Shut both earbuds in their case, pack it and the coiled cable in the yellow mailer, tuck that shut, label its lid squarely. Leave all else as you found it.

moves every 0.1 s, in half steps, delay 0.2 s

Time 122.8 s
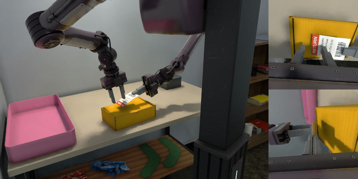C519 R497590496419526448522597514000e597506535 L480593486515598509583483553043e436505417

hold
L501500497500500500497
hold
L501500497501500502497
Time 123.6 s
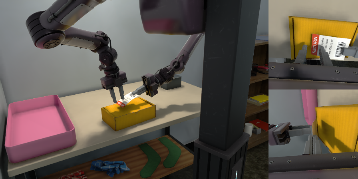C519 R497590496419526448522597514000e597506535 L481593486514599509583483553031e436505417

hold
L501498497500500500497
hold
L501500497500500500497
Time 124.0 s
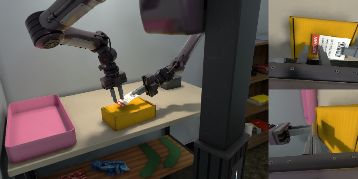C519 R497590496419526448522597514000e597506535 L480593486514599510583483553025e436505416

hold
L499498498500500500497
hold
L501498497500500500497
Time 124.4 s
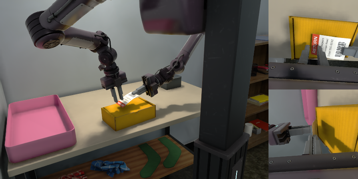C519 R497590496419526448522597514000e597506535 L481593486514599509583483553019e436505417

L501500497
L501500497500500500497
hold
L501498497500500500497
